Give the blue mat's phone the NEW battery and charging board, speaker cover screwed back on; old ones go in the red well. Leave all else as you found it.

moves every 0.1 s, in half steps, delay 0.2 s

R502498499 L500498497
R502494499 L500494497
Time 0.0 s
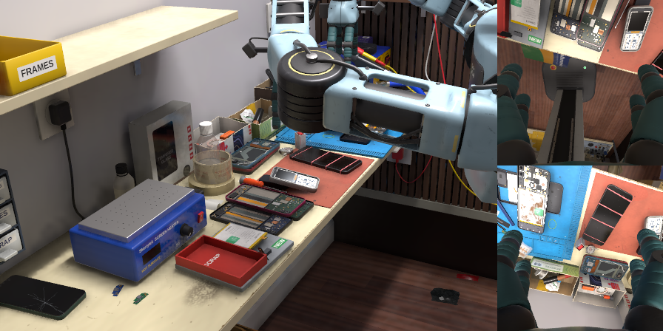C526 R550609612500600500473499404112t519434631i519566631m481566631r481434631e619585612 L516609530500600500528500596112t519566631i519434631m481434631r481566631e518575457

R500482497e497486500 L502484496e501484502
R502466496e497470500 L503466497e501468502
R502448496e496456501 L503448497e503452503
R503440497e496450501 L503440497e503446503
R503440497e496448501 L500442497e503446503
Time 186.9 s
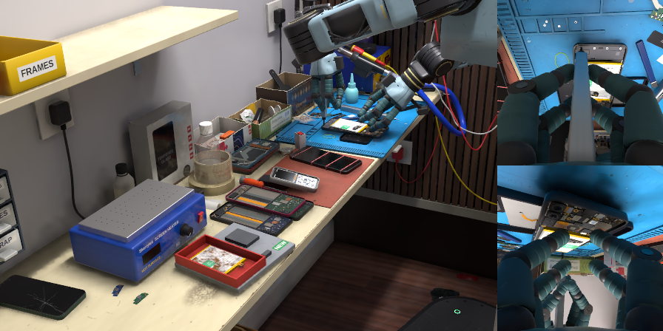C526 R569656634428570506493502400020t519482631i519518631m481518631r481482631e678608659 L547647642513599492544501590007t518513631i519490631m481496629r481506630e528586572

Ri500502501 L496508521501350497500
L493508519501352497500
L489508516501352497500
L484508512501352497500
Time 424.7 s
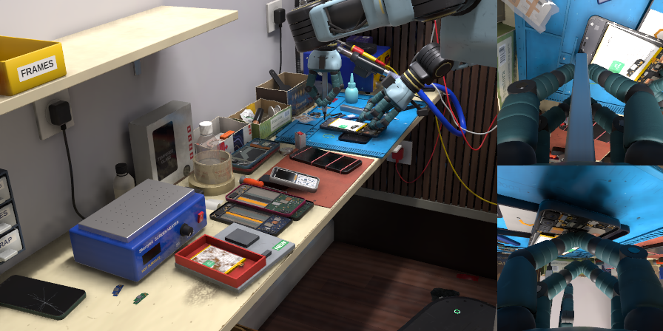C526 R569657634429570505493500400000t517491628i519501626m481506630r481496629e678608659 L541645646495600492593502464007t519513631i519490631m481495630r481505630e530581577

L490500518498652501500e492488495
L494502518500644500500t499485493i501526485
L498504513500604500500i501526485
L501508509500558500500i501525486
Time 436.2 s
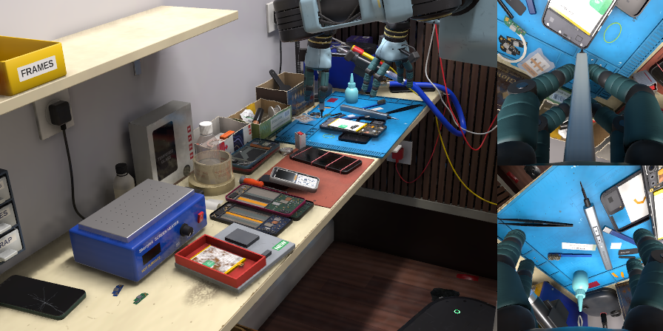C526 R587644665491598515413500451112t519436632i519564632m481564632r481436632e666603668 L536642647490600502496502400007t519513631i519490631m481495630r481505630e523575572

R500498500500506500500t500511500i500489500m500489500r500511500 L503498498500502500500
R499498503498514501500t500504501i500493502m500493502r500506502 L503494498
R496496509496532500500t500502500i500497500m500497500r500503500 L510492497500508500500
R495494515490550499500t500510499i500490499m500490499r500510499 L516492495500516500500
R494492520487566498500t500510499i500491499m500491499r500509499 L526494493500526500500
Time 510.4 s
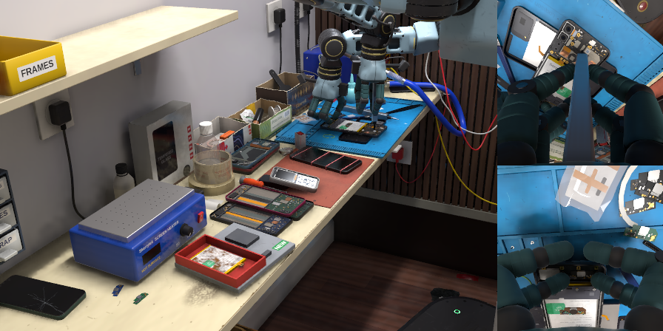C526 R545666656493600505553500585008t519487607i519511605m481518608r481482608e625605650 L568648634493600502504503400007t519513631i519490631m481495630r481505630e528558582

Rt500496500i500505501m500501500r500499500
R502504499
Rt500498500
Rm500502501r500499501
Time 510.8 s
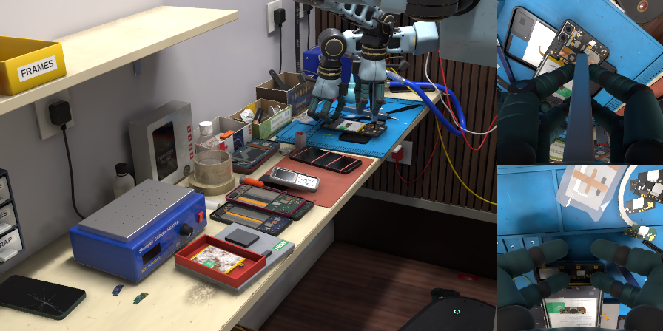C526 R545666656493600505553500585019t519482609i519518609m481518609r481482609e625605650 L568648634493600503504503400007t519513631i519490631m481495630r481505630e528558582

Rt500499500i500501500m500503501r500497501
Rm500504501
Rr500496501
R501502502r500496502
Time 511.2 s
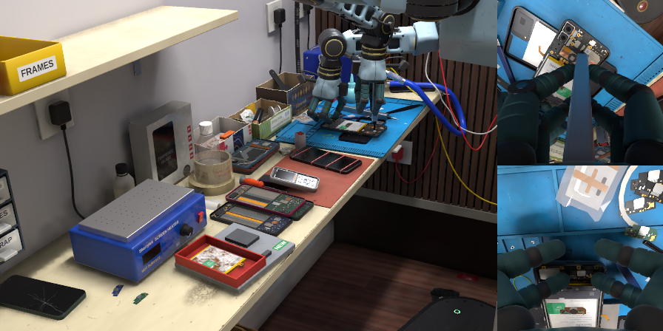C526 R545666656493600505553500585024t519480609i519520609m481519609r481482608e625605650 L568648634493600502504503400007t519513631i519490631m481495630r481505630e528558582

R501500502m500504502r500495502
R501496502
R500494500m500505502
R500490500r500496502
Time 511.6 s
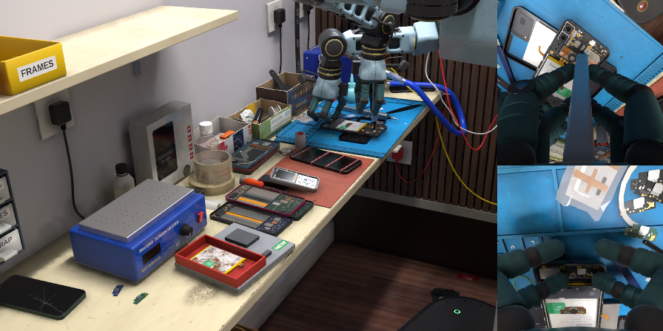C526 R545666656493600505553500585025t519479609i519520609m481520608r481480608e625605650 L568648634493600503504503400007t519513631i519490631m481495630r481505630e528558582

R500488500r500497502
R500488500r500499501
R500490500m500498500r500502499
Rm500497499r500503499
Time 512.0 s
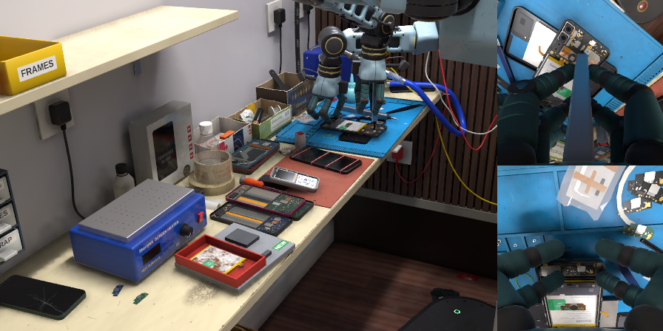C526 R545664656493600505553499585025t519479609i519520609m481524610r481476610e625605650 L568648634493600502504503400007t519513631i519490631m481495630r481505630e528558582

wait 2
R502500499
hold
Ri500499500r500501499
Rt500504498i500493497m500493497r500507496
R500500500t500502500i500498499m500498499r500502499
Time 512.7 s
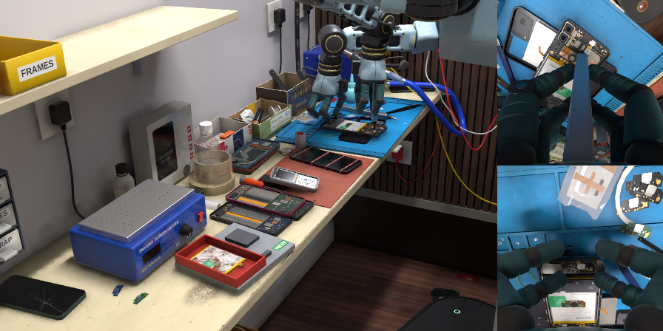C526 R545663656493600505553500585025t519479609i519520609m481521609r481479610e625605651 L568648634493600502504503400007t519513631i519490631m481495630r481505630e528558582

Rt500506497i500492495m500491495r500509495
Rt500500501i500500501m500500501r500500501
Rt500504498i500493497m500493497r500506497
Rt500502502i500500503m500499503r500501503
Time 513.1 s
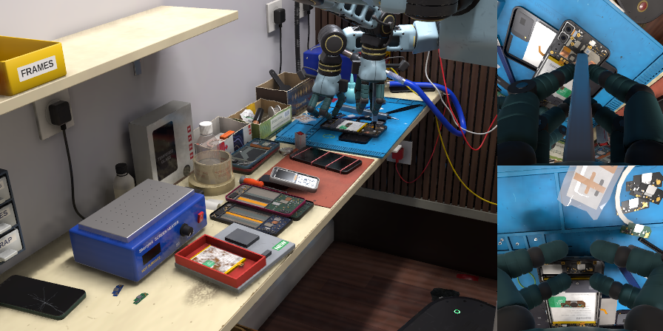C526 R545664656493600505553500585015t519484607i519515606m481515606r481485606e625605651 L568648634493600502504503400007t519513631i519490631m481495630r481505630e528558582

R500502500t500504498i500495498m500495498r500505498
Rt500503502i500498503m500498503r500502503
R500504500t500500501i500500501m500500501r500500501
R500504500t500504498i500493497m500493497r500507497
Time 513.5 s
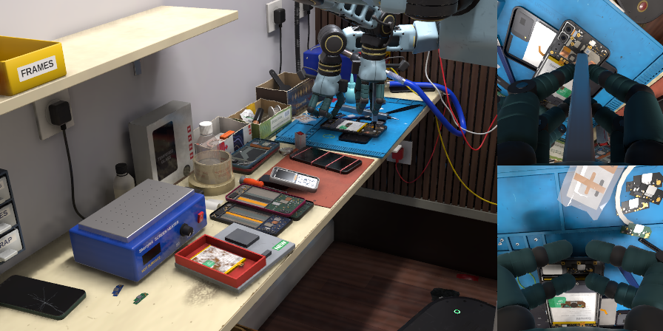C526 R545664656493600505553500585009t519487607i519512607m481512607r481488607e625605651 L568648634493600502504503400007t519513631i519490631m481495630r481505630e528558582

R500506500t500501501i500500501m500500501r500500501
R500506500t500504497i500494496m500494496r500506496
R500510500t500499502i500502502m500502502r500498502
R500510500t500500501i500502502m500502502r500498502
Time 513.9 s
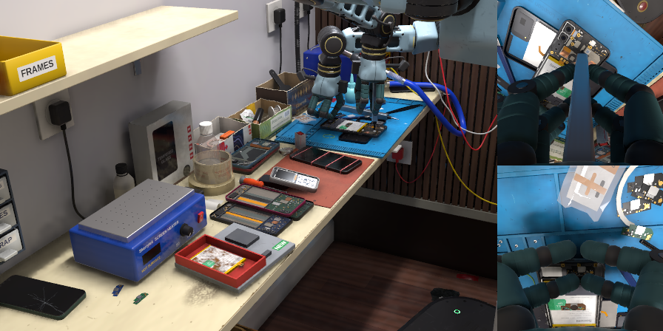C526 R545664656493600505553499585003t519489608i519508607m481509607r481491607e625605650 L568648634493600502504503400007t519513631i519490631m481495630r481505630e528558582

R502510499t500499502r500497503
R502510499t500500501
R503508501m500501501
R503508501
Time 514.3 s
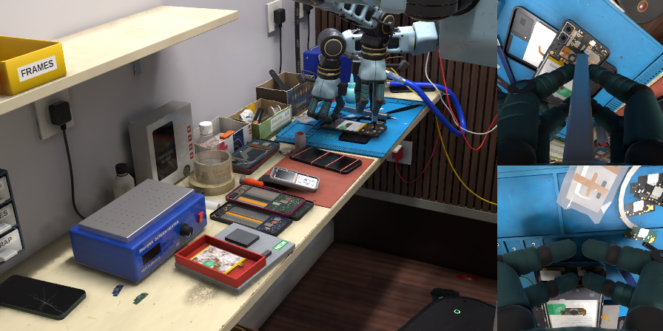C526 R545666656493600505553500585004t519489609i519510608m481510608r481490608e625605650 L568648634493600502504503400007t519513631i519490631m481495630r481505630e528558582

Rm500501502r500499502
Rr500498503
hold
Rm500502503 L499510498
Rr500498504
hold
Rm500502503
Rm500502503r500497504
R503510501m500502503
Rm500503504r500496505
R503512501
R503514501
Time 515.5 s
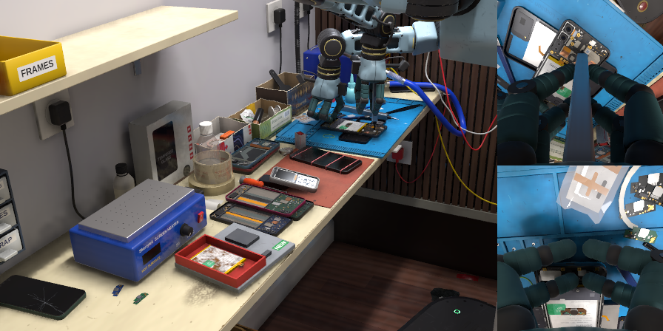C526 R545666656493600505553500585005t519489609i519510609m481510608r481491608e624605650 L568648634493600503504503400007t519513631i519490631m481495630r481505630e528558582

R501516502
R501518502
Rr500495505
Rm500504505r500495506
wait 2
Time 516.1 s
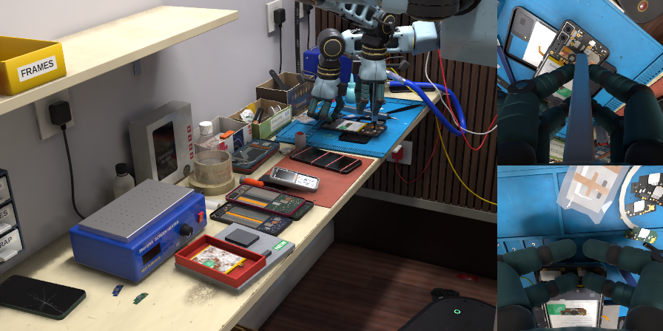C526 R545666656493600505553500585005t519489609i519510609m481510608r481491608e624604649 L569647634492600503504503400007t519513631i519490631m481495630r481505630e528558582

Rr500494507
hold
Rm500505506
hold
R503514501r500493508
R503512501t500499500i500502500m500507506r500491508
R503506501
R501500502t500495500i500505500m500512506r500486507
R501494502t500496500m500513506r500485507
R502492499t500494500i500506500m500516505r500482506
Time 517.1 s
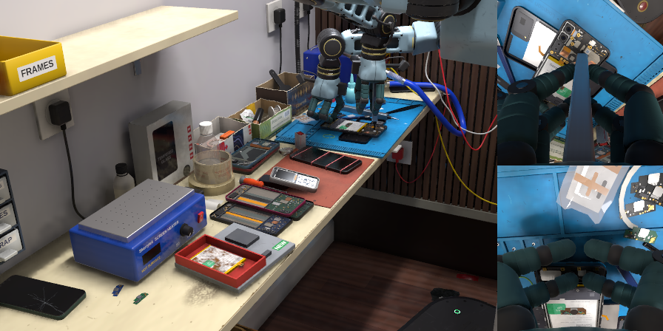C526 R545666656494600504553500585007t519488609i519512609m481510609r481490609e624604650 L568648634493600503504503400007t519513631i519490631m481495630r481505630e528558582

R502492499i500505500m500515503r500484504
R502492499t500495500i500506500m500509500r500491500
R503494498i500504500m500506499r500493499
R503494498m500503498r500501497
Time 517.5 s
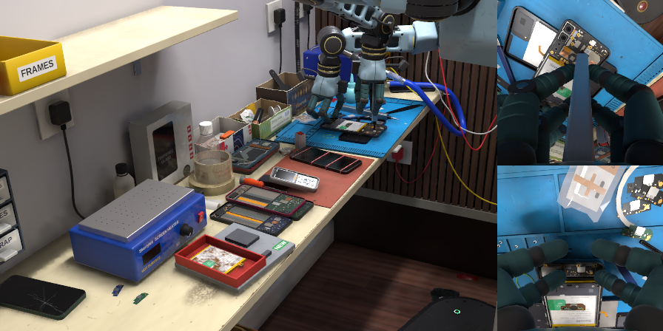C526 R545664656493600505553500585020t519482609i519518609m481524613r481475613e625605650 L568648634493600502504503400007t519513631i519490631m481495630r481505630e528558582

R502494499m500500498r500506496
R502494499m500495498r500507497
Rm500495498
Rm500495499
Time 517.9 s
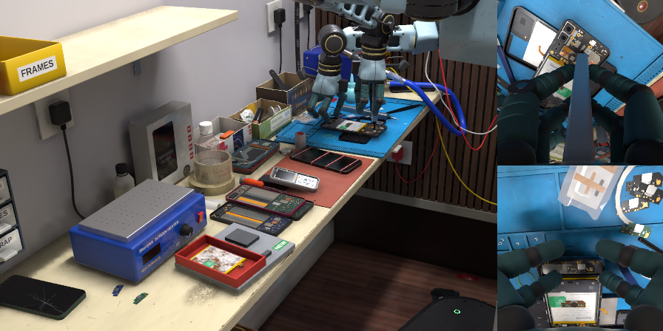C526 R545663656493600505553499585025t519479609i519521609m481526611r481475610e625605650 L568648634493600502504503400007t519513631i519490631m481495630r481505630e528558582

hold
hold
R502500496499498498500t500497500i500503500m500503500r500497500 Li501525486
R504498495t500495501i500505501m500505501r500496501
R505496492498500497500t500495501r500495501
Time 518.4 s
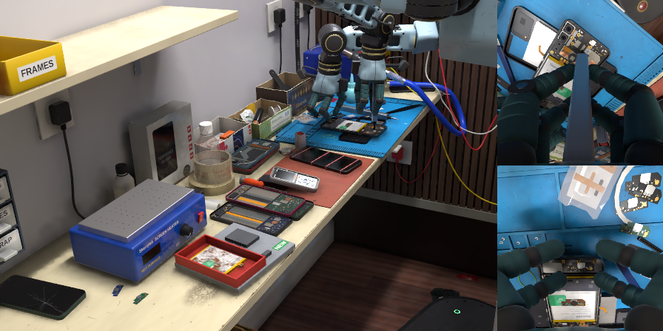C526 R545663656493600505553499585026t519479609i519521609m481521609r481479609e625605650 L568648634493600502504503400007t519513631i519490631m481495630r481505630e528558582

R505494490498500497500t500497501i500503501m500503501r500497501
R506492487497500495500t500497502i500504502m500503502r500496502
R506490487497500495500t500496504i500504504m500504504r500496504
R506490487497500495500t500494505i500507505m500507505r500494505
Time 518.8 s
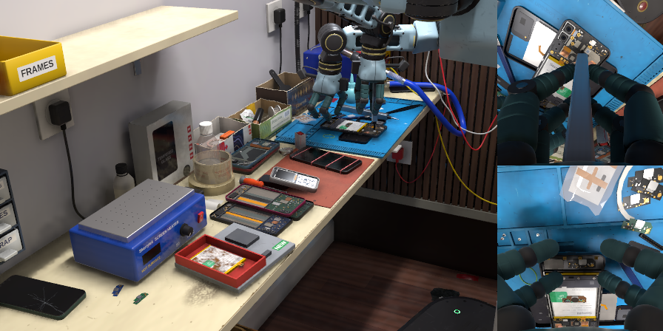C526 R546662655494600504553500585035t519474610i519525610m481525610r481474610e625605650 L568648634493600502504503400007t519513631i519490631m481495630r481505630e528558582

R506492487496500493500t500495504i500506505m500506505r500494505
R506492487t500494504i500506505m500506504r500494504
R504492488497500495500r500496503
R505492490497500495500
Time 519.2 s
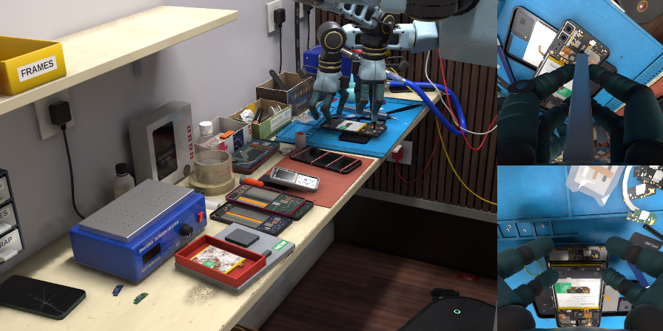C526 R547661653497600502553499585046t519468615i519531615m481531615r481469615e625605650 L568648634493600502504503400007t519513631i519490631m481495630r481505630e528558582

R505494492
hold
hold
hold
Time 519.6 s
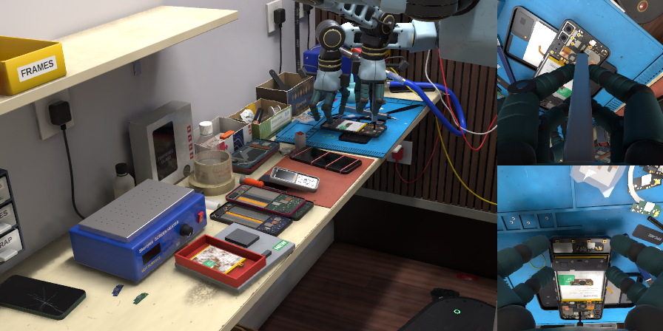C526 R547660651500600501553499585054t519465618i519535618m481535617r481465618e624604649 L568648634493600502504503400007t519513631i519490631m481495630r481505630e528558582

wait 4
R502502499
hold
R502506496
R502508496
R502510496
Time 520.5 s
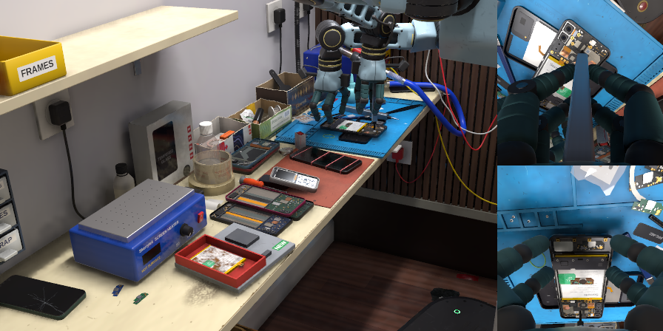C526 R548660651500600500553499585054t519465618i519535618m481535618r481465618e624604649 L568648634493600502504503400007t519513631i519490631m481495630r481505630e528558582

R503508498
R503506498
R502504499
R502504499
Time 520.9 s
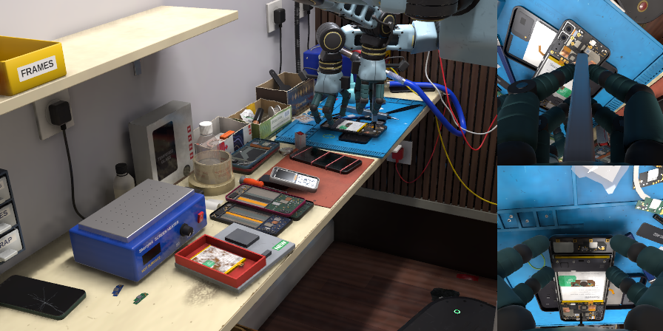C526 R548661650501600500553499585054t519465618i519535618m481535618r481465618e624605649 L568648634493600502504503400007t519513631i519490631m481495630r481505630e528558582

hold
hold
hold
hold
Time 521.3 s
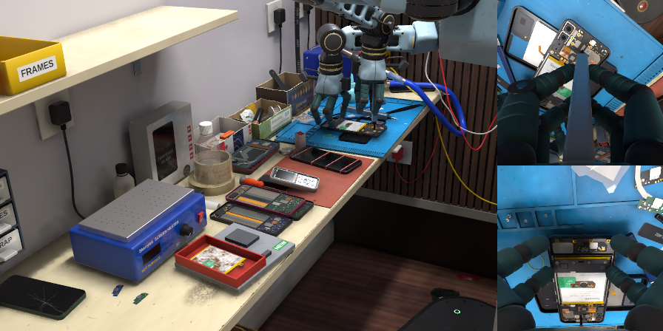C526 R548662650500600500553499585054t519465618i519535618m481535618r481465618e624605649 L568648634493600502504503400007t519513631i519490631m481495630r481505630e528558582

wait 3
R500498500
hold
hold
R500500500
R500502500
R500506500
R500508500
R500508500t500501500i500499500m500499500r500501500
R502506499t500501499i500499499r500501499
R502506499
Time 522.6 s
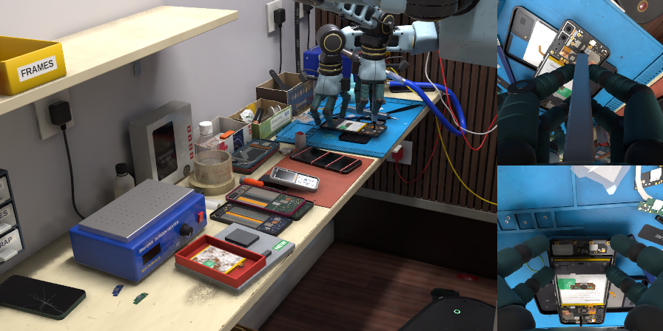C526 R548663650500600500553499585054t519465618i519535618m481535618r481465618e624605649 L568648634493600502504503400007t519513631i519490631m481495630r481505630e528558582

Rr500501500
Rt500501499i500499499m500498499r500502499
hold
Rm500499500r500501500
R503506501t500501499i500499499m500498499r500502499
Rt500501500m500499500r500501500
Rt500503499i500496499m500495499r500505499
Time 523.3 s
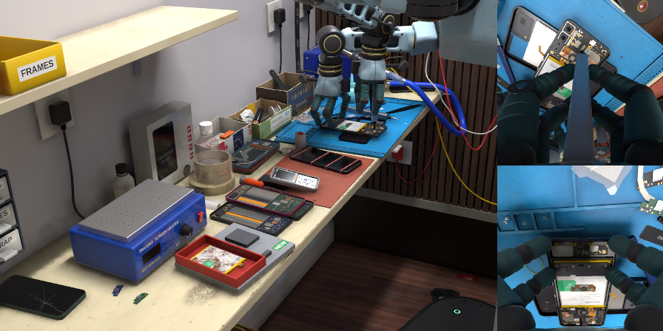C526 R548663650501600500553499585049t519467616i519533616m481533617r481467616e624605648 L568648634493600502504503400007t519513631i519490631m481495630r481505630e528558582

Rt500505499i500492498m500491498r500509498
R500506500t500507498i500490497m500488496r500512496
Ri500491497m500487496r500513496
Rt500498499i500504499m500497497r500503497
Ri500507501m500496497r500504497
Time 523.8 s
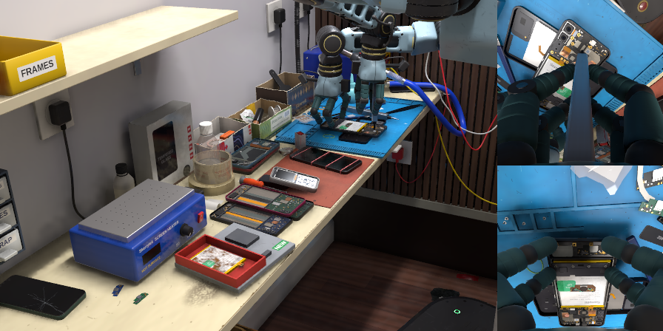C526 R548663650501600500553499585035t519473614i519525614m481533616r481467616e624605648 L568648634493600503504503400007t519513631i519490631m481495630r481505630e528558582

Rt500496500
Rm500495496r500505496
R503506501i500501500m500494496
Rm500494495r500506495
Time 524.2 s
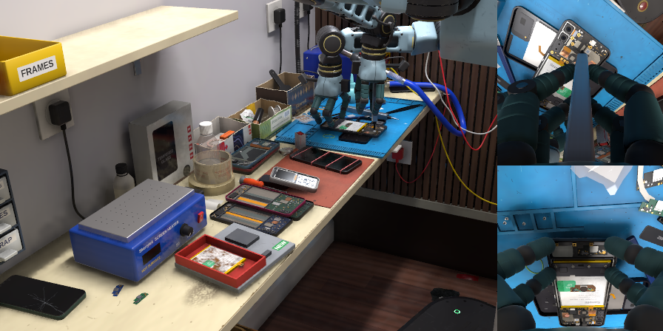C526 R548663650501600500553499585044t519470614i519530614m481533616r481467616e624605648 L568648634492600503504503400007t519513631i519490631m481495630r481505630e528558582

Rm500493495
Rm500493494r500507494
Rm500492494r500508494
Rm500492493r500508493
Rm500491493r500509493
R502504499m500491492r500509492
Rm500490492r500510492
R500500500m500490491r500510491
R500496500m500489491r500511491
R502494499m500489490r500511490
R502490499m500488490r500512490
R503490501m500488489r500512489
R500490500m500487488
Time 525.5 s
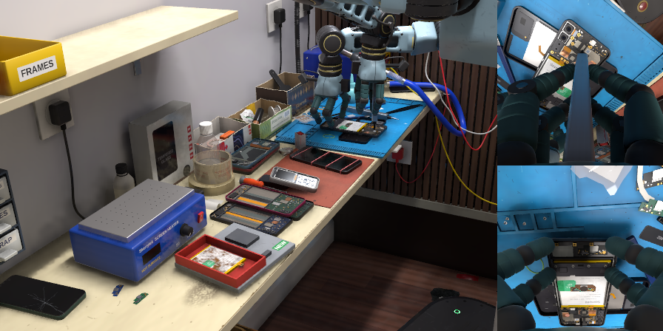C526 R548663650501600500553499585044t519470614i519530614m481533616r481467616e624605648 L568648634493600502504503400007t519513631i519490631m481495630r481505630e528558582

R497492502r500513488
R495494503m500486487
R492496507r500514487
R489498509
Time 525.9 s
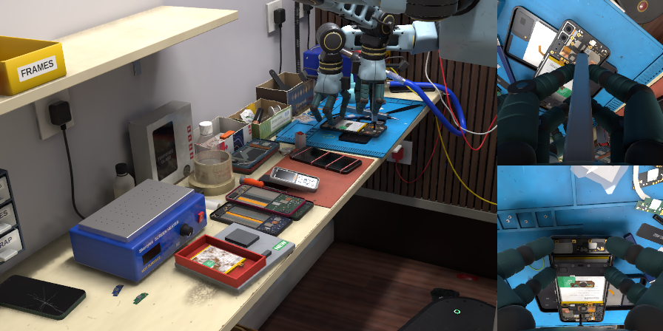C526 R548661650500600500553499585044t519470614i519530614m481533616r481467616e624605649 L568648634493600502504503400007t519513631i519490631m481495630r481505630e528558582

R489498509 Li501525485
R487498510
R487498510
R487500510
